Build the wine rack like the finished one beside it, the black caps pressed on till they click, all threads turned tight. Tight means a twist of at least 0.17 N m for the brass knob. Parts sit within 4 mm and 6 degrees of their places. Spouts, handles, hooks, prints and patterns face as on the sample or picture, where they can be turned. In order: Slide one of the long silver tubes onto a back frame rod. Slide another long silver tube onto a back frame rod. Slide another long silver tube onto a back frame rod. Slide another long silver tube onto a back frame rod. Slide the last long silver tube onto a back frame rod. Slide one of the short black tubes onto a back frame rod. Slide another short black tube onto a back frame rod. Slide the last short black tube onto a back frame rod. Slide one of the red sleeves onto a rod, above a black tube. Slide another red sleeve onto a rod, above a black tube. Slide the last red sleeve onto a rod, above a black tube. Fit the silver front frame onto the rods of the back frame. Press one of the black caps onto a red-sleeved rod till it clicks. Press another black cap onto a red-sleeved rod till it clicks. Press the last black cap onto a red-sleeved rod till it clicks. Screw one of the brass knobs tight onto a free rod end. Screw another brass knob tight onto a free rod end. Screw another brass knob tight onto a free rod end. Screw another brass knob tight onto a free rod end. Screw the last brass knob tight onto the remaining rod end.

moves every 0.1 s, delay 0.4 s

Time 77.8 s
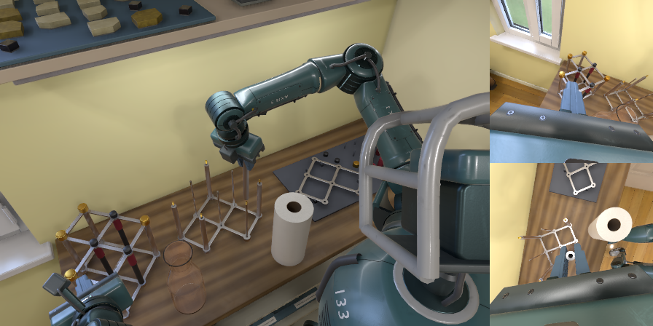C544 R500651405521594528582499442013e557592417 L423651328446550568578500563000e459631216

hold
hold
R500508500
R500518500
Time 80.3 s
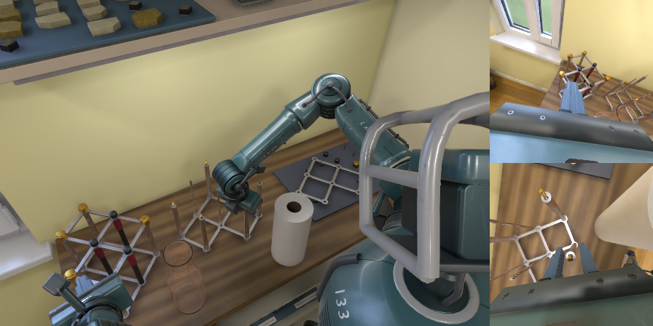C544 R500695405521594528582499442029e547610421 L423651328446550568578500563000e459631216

R505458505
R512455510500501500500
R524465521501503499500
R535479531501503499500
R540493537501503499500e547500515
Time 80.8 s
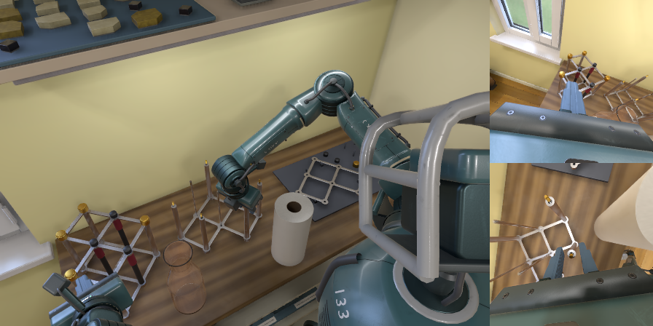C544 R500688405521594528582499442029e551606421 L423651328446550568578500563000e459631216

R542500538501503499500
R541505537501504499500
R542507537501504499500e549524512
R542508538501504499500e549527509
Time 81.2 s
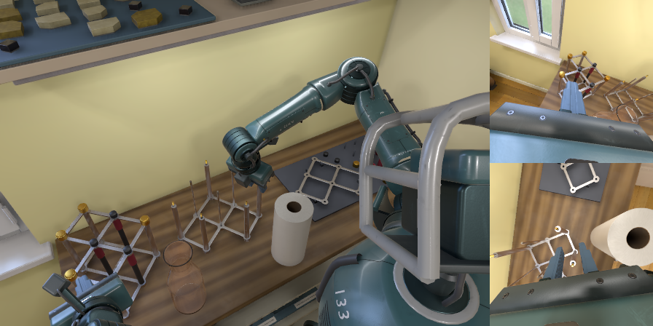C544 R512675414522594528580499440029e569603426 L423651328446550568578500562000e459631216

R542508538502503499500e550528505
R541507537502503499500e546528500
R542507537501504498500
R542507538501504499500
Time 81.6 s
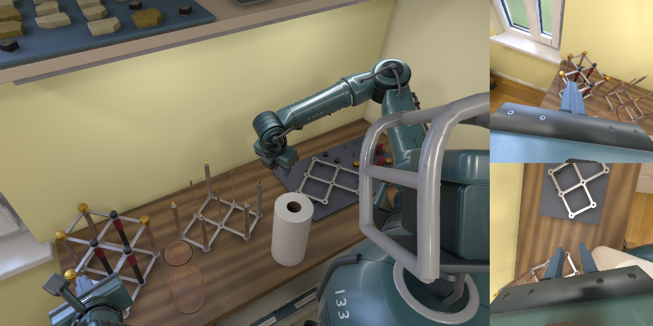C544 R529677429524593527576499436029e590611431 L423651328446550568578500562000e459631216

R542507538501503499500
R542507537502503499500
R541506537502504499500
R542507538502504499500
